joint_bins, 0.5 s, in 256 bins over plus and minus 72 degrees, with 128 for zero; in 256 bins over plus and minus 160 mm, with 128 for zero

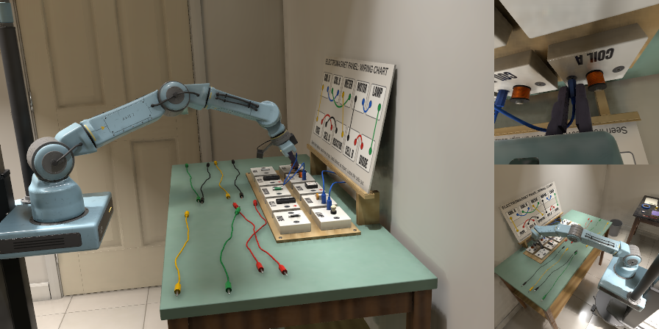R joints -24 66 -22 48 4 50 -4, 817 191 862, 45 0 -89, 0 100 0, 11. Torso joints 473. Base. Camera 468 -1476 1304, 11 96 -25, 99 -12 -6

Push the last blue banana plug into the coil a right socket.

128 127 128 129 128 127 128 52 128 128 128 128
